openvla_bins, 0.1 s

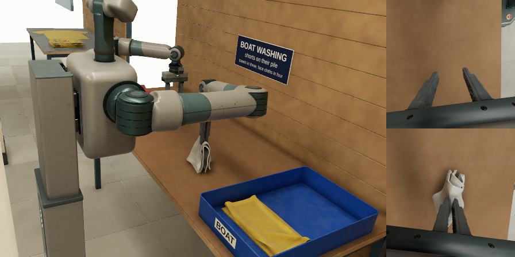R 49 61 1586, -7 92 39, -95 6 -31, 9. L -104 -136 1803, -8 91 40, -87 14 -48, 59. Base. Camera 1611, 8 -91 -40

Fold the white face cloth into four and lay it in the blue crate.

130 121 124 128 126 127 10 128 128 128 128 128 128 118 128 128 128
